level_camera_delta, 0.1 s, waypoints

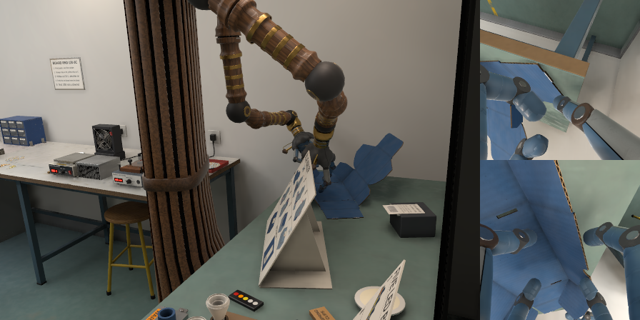R 273 563 1628, -11 93 34, -39 -35 85, 91, tips 0 -56 178, 56 0 178, 0 55 179, -56 0 179. L 345 594 1968, 38 74 -55, -27 66 70, 15, tips 0 0 179, 34 0 132, 0 -35 132, -99 0 179. Base. Camera 629, -1 27 96, 100 5 0

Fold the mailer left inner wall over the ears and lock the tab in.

R518526500500500500500t500500500i500500500m500500500r500500500 L499499500500501500499t500500500i499500501m500500500 B500500500
